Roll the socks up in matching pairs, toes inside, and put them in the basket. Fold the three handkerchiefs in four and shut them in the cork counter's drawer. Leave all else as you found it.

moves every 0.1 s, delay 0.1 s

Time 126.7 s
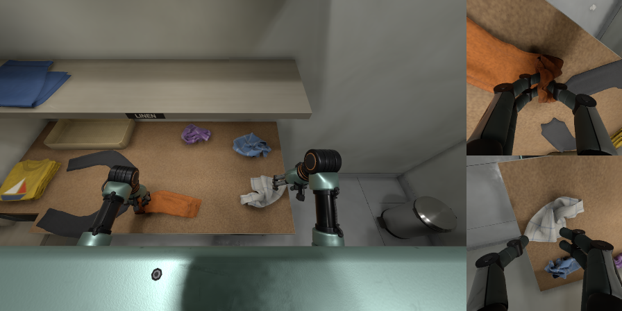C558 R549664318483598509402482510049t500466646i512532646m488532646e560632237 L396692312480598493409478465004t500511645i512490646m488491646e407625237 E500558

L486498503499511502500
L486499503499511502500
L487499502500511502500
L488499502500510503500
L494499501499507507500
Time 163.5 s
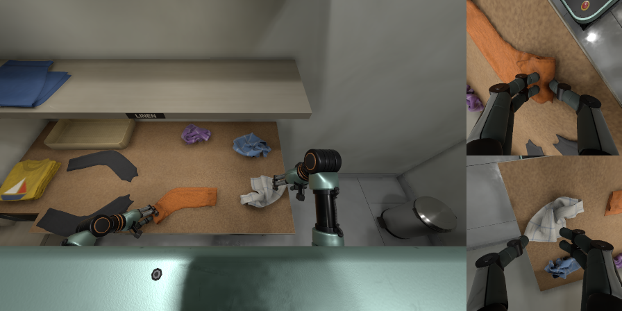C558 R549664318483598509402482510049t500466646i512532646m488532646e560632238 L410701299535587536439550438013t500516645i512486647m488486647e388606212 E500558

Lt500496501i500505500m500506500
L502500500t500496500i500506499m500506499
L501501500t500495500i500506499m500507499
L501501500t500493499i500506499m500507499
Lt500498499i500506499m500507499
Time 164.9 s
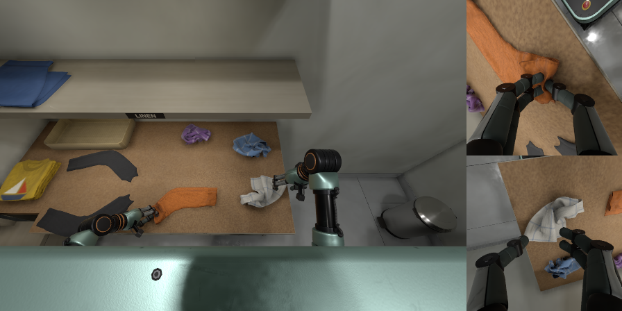C558 R549664318483598509402482510049t500466646i512532646m488532646e560632238 L410701300535587536439550438000t500510646i512492647m488493647e388607213 E500558

L503491502489500511500
L503490503489500511500
L504490503489500511500
L503490503489500511500
L503491502489500511500
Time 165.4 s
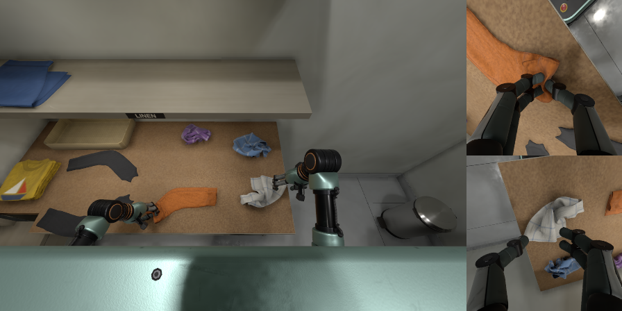C558 R549664318483598509402482510049t500466646i512532646m488532646e560632238 L411697301517597518432525431000t500510646i512493647m488494647e392612216 E500558

L503491502489500510500
L505492503489500511500
L506494505488500512500
L507495505488500512500
L507495505488500512500
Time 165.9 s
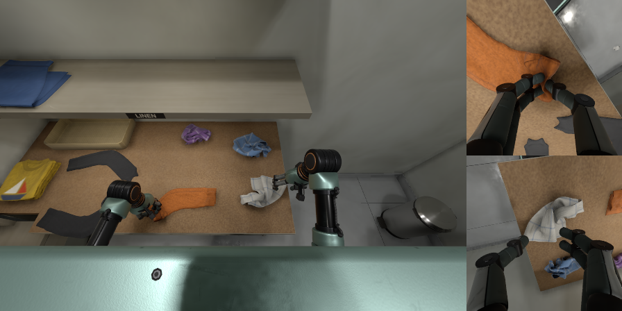C558 R549664318483598509402482510049t500466646i512532646m488532646e560632238 L413693303495600496430494429000t500510646i512493647m488494647e410625227 E500558

L506495505488500512500
L506495505488500512500
L506495504488500512500
L506496504487500512500
L506496505488500512500
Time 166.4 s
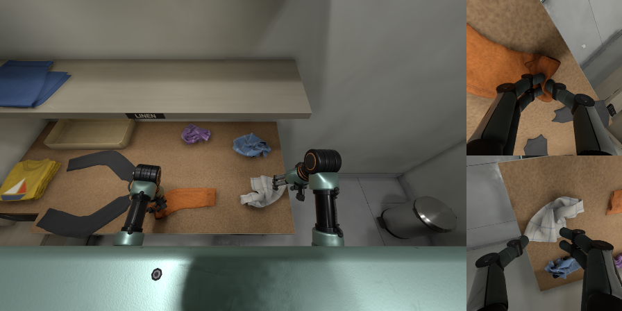C558 R549664318483598509402482510049t500466646i512532646m488532646e560632238 L415691305477594477434467433000t500510646i512493646m488495647e426631238 E500558

L506496505489500512500m500521489
L503497502493500508500
L501498500
hold
L499499499
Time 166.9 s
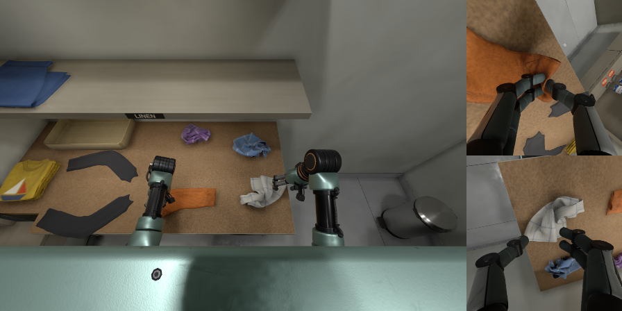C558 R549664318483598509402482510049t500466646i512532646m488532646e559632237 L417690306465587464440450438000t500510646i512493646m488495647e437632248 E500558

hold
hold
hold
L499499500
hold
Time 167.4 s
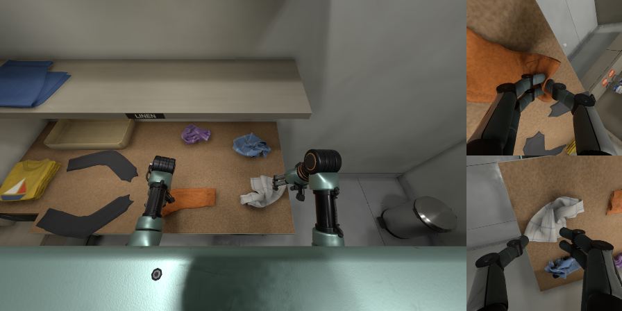C558 R549664318483598509402482510049t500466646i512532646m488532646e559632237 L417690307465587465440450438000t500510646i512493646m488495647e437632248 E500558

hold
hold
L503500502495501504500
L506500505491501509500
L509499507489501511500
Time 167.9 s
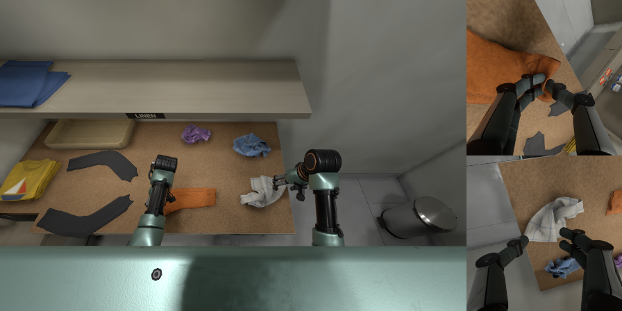C558 R549664318483598509402482510049t500466646i512532646m488532646e560632238 L417690308461584461441445441000t500510646i512493646m488495647e438632250 E500558

L509499507489502512500
L508499506489502512500
L508500505489502511500
L507501505493502507500
L506502505497501504500
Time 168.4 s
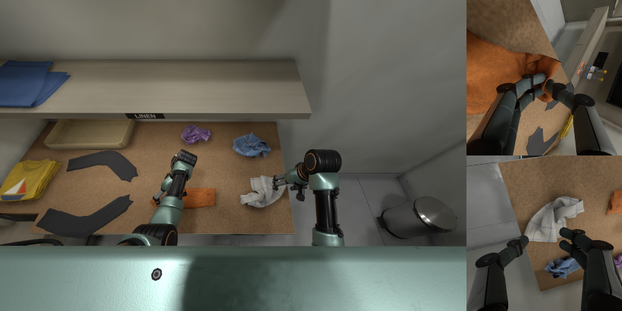C558 R549664318483598509402482510049t500466646i512532646m488532646e559632237 L421690311444564447453423456000t500510646i512494646m488495647e448627266 E500558

L506503504498501503500
L506504504498501502500
L506504504498501502500
L506504505498501502500
L506504505498501502500
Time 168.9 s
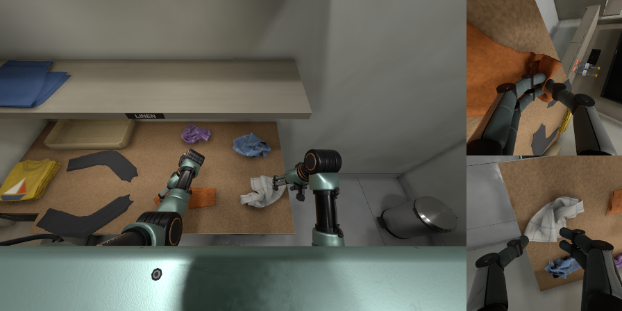C558 R549664318483598509402482510049t500466646i512532646m488532646e559632237 L424692313441560446456420460000t500510646i512494646m488495647e450625272 E500558

L506504505499501501500
L505504503499501501500
L504504502
L502505501
L502505501
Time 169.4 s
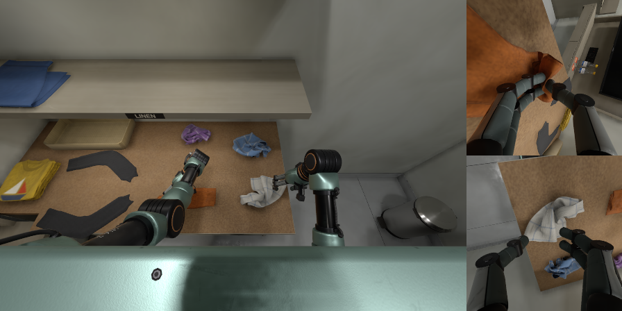C558 R549664318483598509402482510049t500466646i512532646m488532646e559632237 L427694316438557446457418462000t500510646i512494646m488495647e452621279 E500558

L502505502
L502504502
L502502501
L501501499
hold
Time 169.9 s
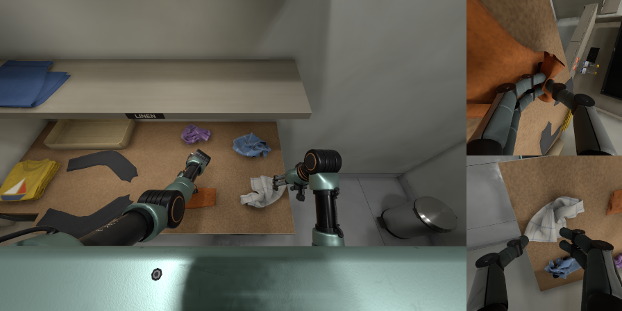C558 R549664317483598509402482510049t500466646i512532646m488532646e559632237 L428697317439557446457418462000t500510646i512494646m488495647e452618284 E500558

hold
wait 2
L499498499
L499498498
hold
hold
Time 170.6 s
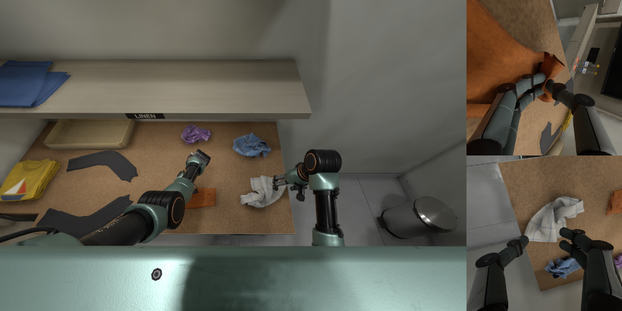C558 R549664317483598509402482510049t500466646i512532646m488532646e559632237 L428697316439557446457418462000t500510646i512494646m488495647e452618284 E500558

hold
L500498500501500499500t500477487i500516492m500517490
L501497500502500498500t500491494i500504497m500504496
L501497499502500497500t500506499i500490500m500489499
L501497499503500497500t500512500i500486500m500485500
L501497500503500498500t500514501i500485501m500484501
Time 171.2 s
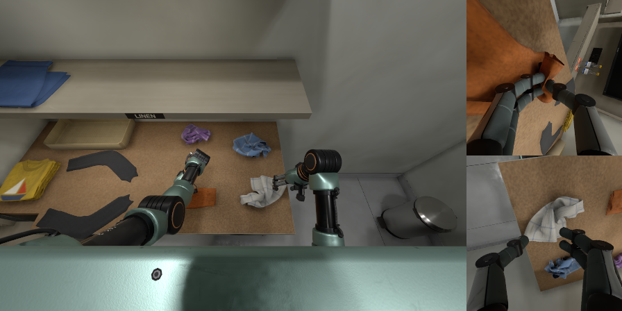C558 R549664318483598509402482510049t500466646i512532646m488532646e559632237 L428696317440560447455420460001t500510644i512492646m488492646e452620280 E500558

L501497500502500498500t500509501i500491501m500490501
L501497501502500498500t500503500i500497500m500497500
L501498500502500497500
L501498500502500497500
L501497500503500497500
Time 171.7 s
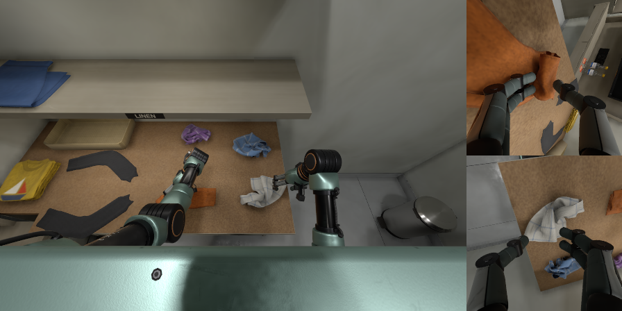C558 R549664318483598509402482510049t500466646i512532646m488532646e559632237 L429695317444565450451424457027t500522645i512479646m488479647e452623275 E500558

L502495501505500496500
L503493502506500493500
L504492503507500492500
L504493502507500492500
L504493502508500492500
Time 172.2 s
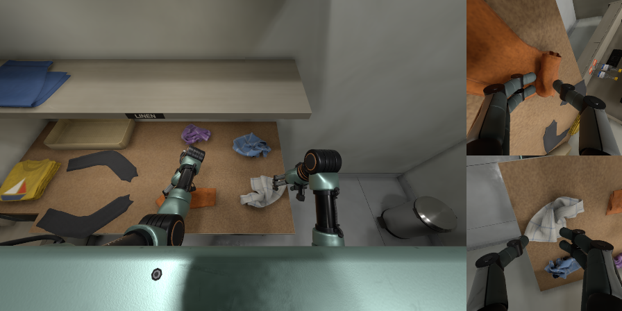C558 R549664318483598509402482510049t500466646i512532646m488532646e559632237 L430693319450574456445433451027t500522645i512479646m488479646e452626269 E500558

L503493502508500491500
L500492500508500490500
L497492497510500489500
L495492495511500489500
L494492494511500489500
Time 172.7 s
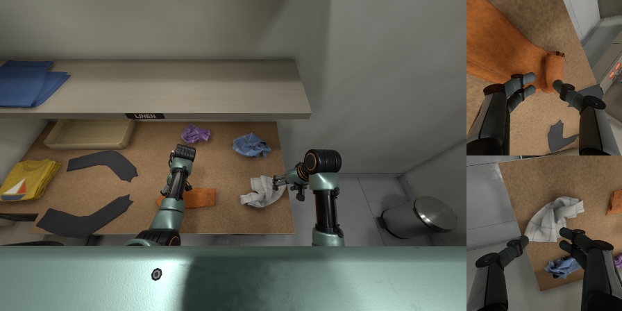C558 R549664318483598508402482510049t500466646i512532646m488532646e559632237 L431690320466589470434455441027t500522645i512479646m488479646e448630256 E500558

L494491494510500488500
L494492494510500488500
L493496493510500488500
L491499491510500488500
L489500490510500488500
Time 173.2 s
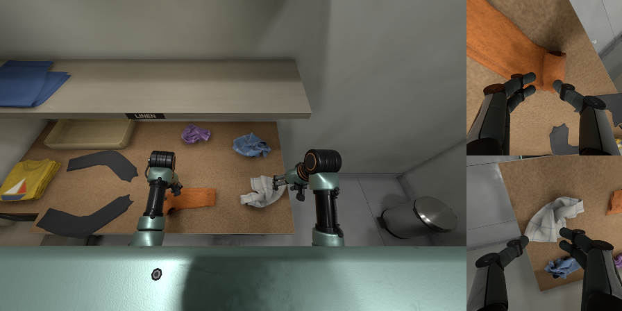C558 R549664318483598509402482510049t500466646i512532646m488532646e559632237 L429687318484598486427479435027t500522645i512479646m488479646e438632246 E500558

L488500490511500488500
L489501489511500488500
L490501489511500488500
L490501490510500488500
L491500491510500489500
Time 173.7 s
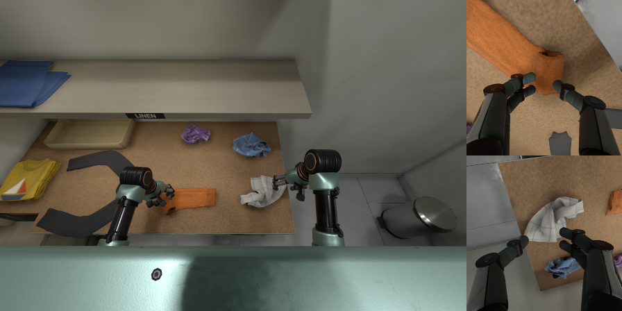C558 R549664318483598509402482510049t500466646i512532646m488532646e560632238 L424688313507600507426510434027t500522645i512479646m488479646e411626228 E500558

L494500494506500493500
hold
L501499499
L501499499500500500500
hold
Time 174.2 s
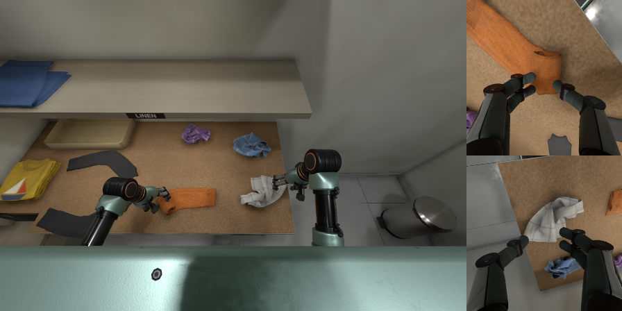C558 R549664318483598509402482510049t500466646i512532646m488532646e560632238 L422688311515598514427521435027t500522645i512479646m488479646e404622225 E500558

hold
L497503497504500495500t500501500i500499500m500499500
L494507496508501491500
L492509494510501489500
L493509495510501489500
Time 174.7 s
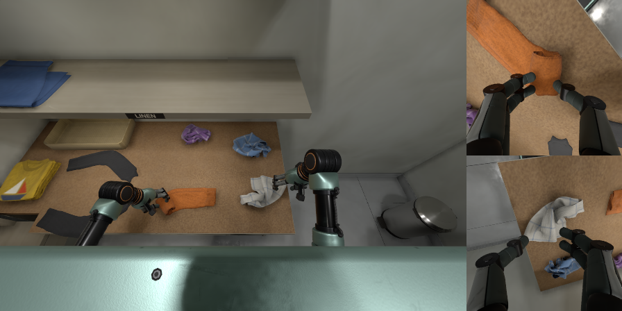C558 R549664318483598509402482510049t500466646i512532646m488532646e559632238 L420689311522596519428528437028t500523645i512478646m488478646e398619222 E500558

L493509495510501489500
L493508496509501490500
L495507497506500494500
L499507499
L503507500
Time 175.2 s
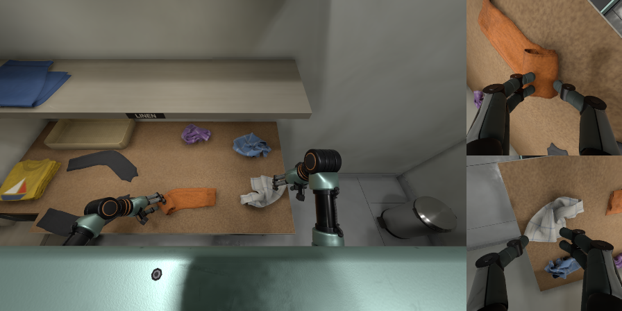C558 R549664318483598509402482510049t500466646i512532646m488532646e560632238 L417694309538587532434550444028t500523645i512478646m488478647e390611218 E500558

L503507500
L502507500
L502507500
L501505500
L501503500
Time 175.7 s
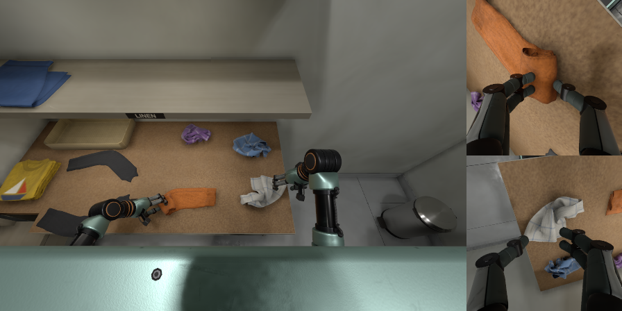C558 R549664318483598509402482510049t500466646i512532646m488532646e560632238 L418698310538587533434550444028t500523645i512478646m488478647e394615218 E500558

L500502499
L500502499
hold
hold
hold
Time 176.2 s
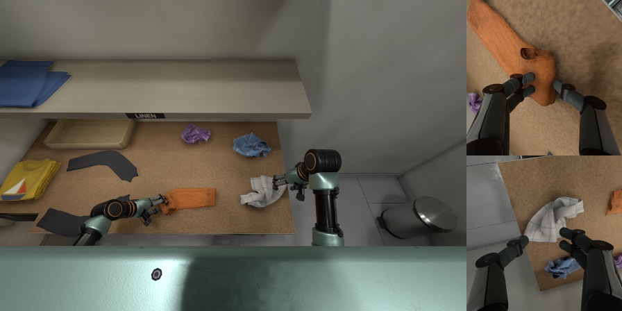C558 R549664318483598509402482510049t500466646i512532646m488532646e560632238 L418700310538587533434550444028t500523645i512478646m488478647e395615219 E500558

hold
hold
L501499500
hold
hold
L501499499
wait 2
L501500499t500496500i500503500m500504500
Li500504500m500505500
L502501500t500496500i500504500
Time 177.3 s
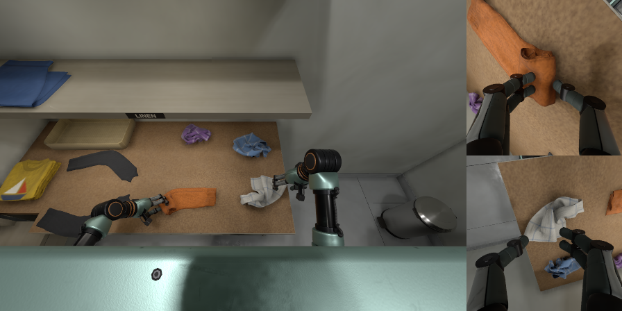C558 R549664318483598509402482510049t500466646i512532646m488532646e560632238 L418700310538587533434550444024t500521645i512480646m488480647e396616219 E500558

Lt500496500i500504500m500505500
L502501500t500496500i500504500m500505500
Lt500496500i500504500m500505500
L501501500t500496500i500505500m500505500
L501501500t500495500i500505500m500505500
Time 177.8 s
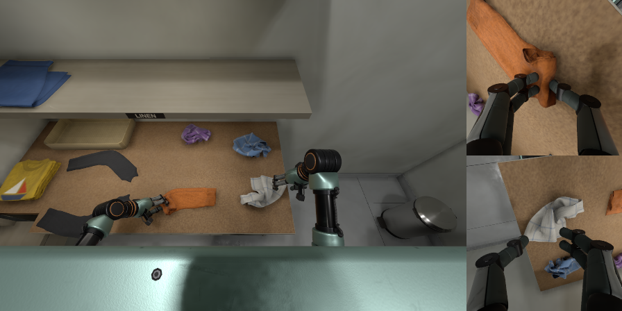C558 R549664318483598509402482510049t500466646i512532646m488532646e560632238 L419701311538587533434550444013t500516645i512485647m488486647e397616219 E500558

Lt500495500i500505500m500506500
L501501500t500495500i500505500m500506500
Lt500495500i500506500m500507499
Lt500494500i500507500m500508499
Lt500498499i500508499m500506499
Lt500492497i500507497m500507497
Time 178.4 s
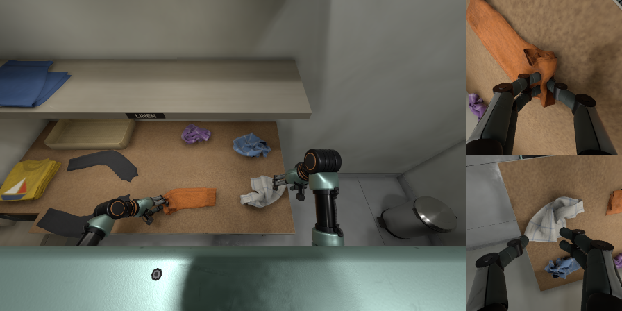C558 R549664318483598509402482510049t500466646i512532646m488532646e560632238 L419701311538586533434550444006t500512647i512488648m488490649e397617220 E500558

Lt500482492i500515494m500516493
Lt500473486i500521490m500522489
Lt500472484i500523489m500524488
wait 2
L501497501497502504500
L501493502494503508500
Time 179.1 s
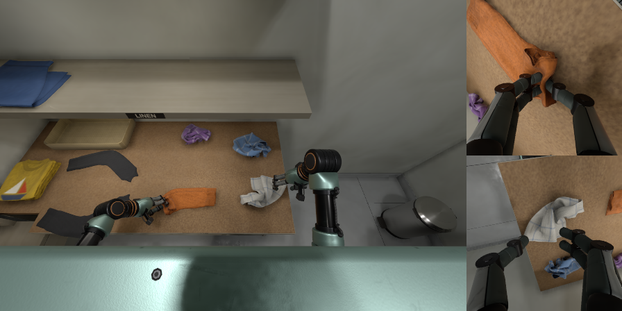C558 R549664318483598509402482510049t500466646i512532646m488532646e560632238 L419700311537588531433548444002t500510646i512490648m488491648e397617220 E500558

L501491504493503510500
L501491504493503510500i500522489
L501490503492504509500
L500490503492504510500
L500490503493504510500
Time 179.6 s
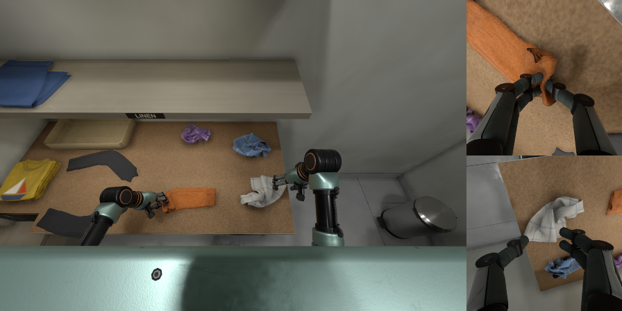C558 R549664318483598509402482510049t500466646i512532646m488532646e560632238 L419697312524595518423530443001t500510646i512491647m488492648e401620224 E500558

L499490503493504509500
L495492505495508508500
L491493506497512507500
L488494506497514506500
L487494506497515506500
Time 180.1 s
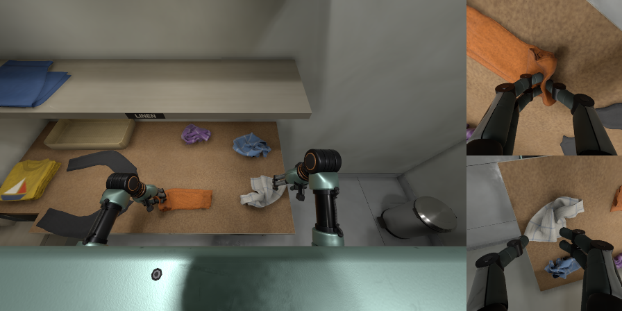C558 R549664318483598509402482510049t500466646i512532646m488532646e559632238 L416693315511599507413513453001t500510646i512491647m488492648e406624231 E500558

L487494507498515506500
L488495507498515506500
L488495507498515506500
L488494506498514506500
L487496504498511508500
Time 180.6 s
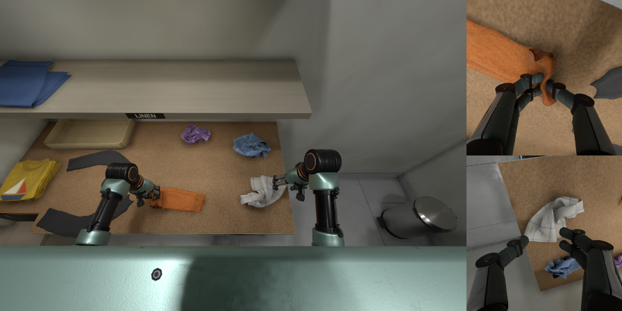C558 R549664318483598509402482510049t500466646i512532646m488532646e560632237 L409691319502600501402502478001t500510646i512491647m488492648e406625238 E500558

L485497502498507511500
L485498501499505512500
L486498500499505512500
L486499500499505512500
L485499500499505513500
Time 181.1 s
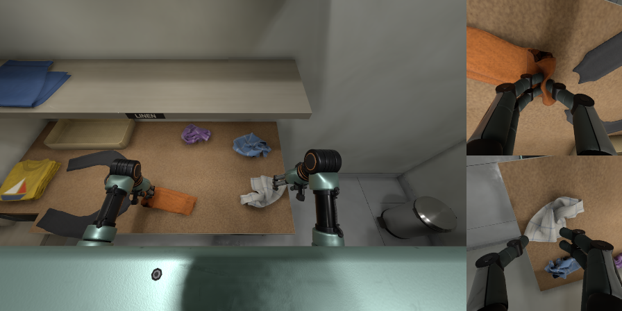C558 R549664318483598509402482510049t500466646i512532646m488532646e560632237 L400690320481598499402481491000t500510646i512492647m488492648e410627241 E500558

L485499500499505513500
L486499500499504512500
L492499500499503507500
hold
hold
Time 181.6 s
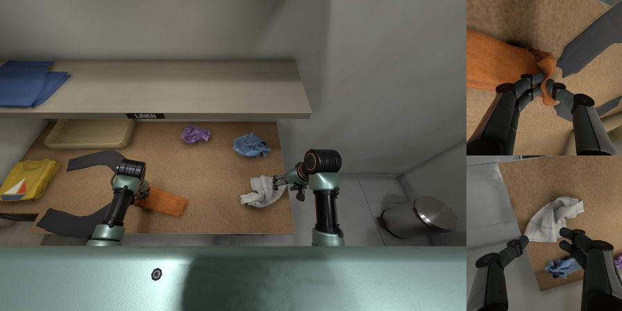C558 R549664318483598509402482510049t500466646i512532646m488532646e560632237 L394690320466594499406466498000t500510646i512492647m488493648e414628242 E500558

hold
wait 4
L505499499501503506500
L510499498501506511500
L513498497501507513500
L512498497501507513500
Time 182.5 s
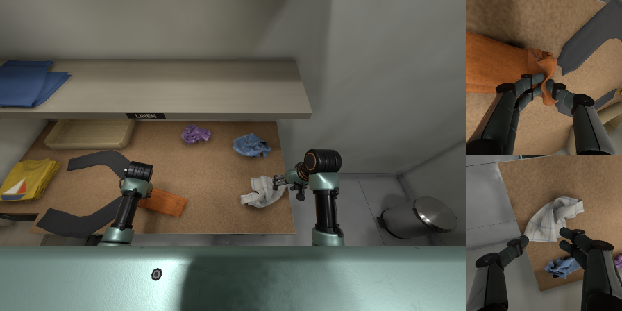C558 R549664318483598509402482510049t500466646i512532646m488532646e560632237 L397690320457590502410457502000t500510646i512492647m488492648e419630240 E500558

L511499497501507514500
L510499497501507514500
L510499498501507513500
L511499497501507512500
L511501497501506510500
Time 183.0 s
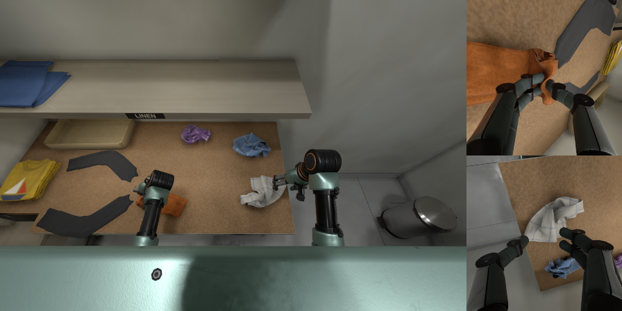C558 R549664318483598509402482510049t500466646i512532646m488532646e559632238 L401689320438578510423437512000t500509646i512492647m488492648e436632235 E500558

L511502497501505506500
L509503496502503504500
L509504496501503504500
L509504496501504504500
L509504496501504503500
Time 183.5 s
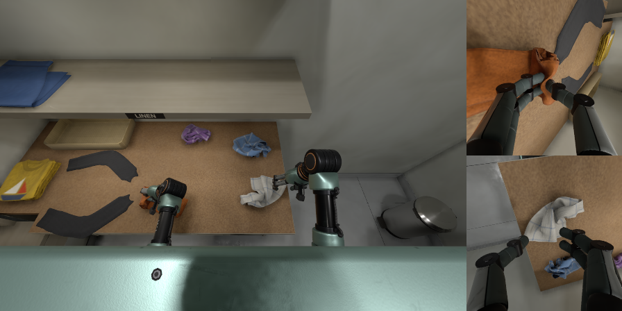C558 R549664318483598509402482510049t500466646i512532646m488532646e559632238 L407691318431570517432429517000t500509645i512492647m488492648e447631231 E500558

L510504496501503503500
L509503497501503503500
L507504498
L504504498
L503504498500500499500
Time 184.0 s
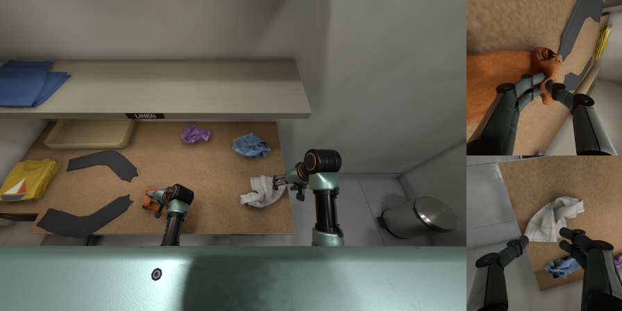C558 R549664318483598509402482510049t500466646i512532646m488532646e559632238 L411693317429567521435426519000t500509645i512493647m488492648e451630229 E500558

L503504498
L503504498500500499500
L503504498500500498500
L502504498
L502504498499501499500
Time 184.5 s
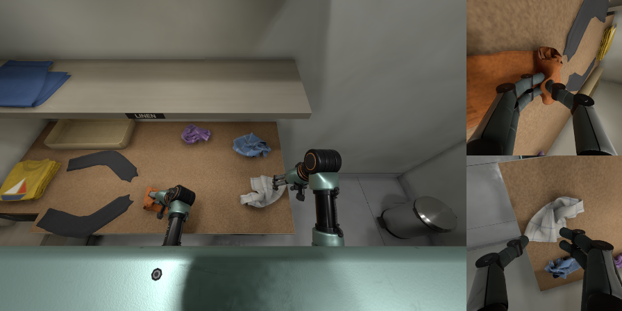C558 R549664318483598509402482510049t500466646i512532646m488532646e559632238 L412695317430569521434428519000t500509645i512493647m488492648e452630229 E500558

L501503499
hold
hold
L500499499
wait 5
L502499499500500498500
L503500498499500496500
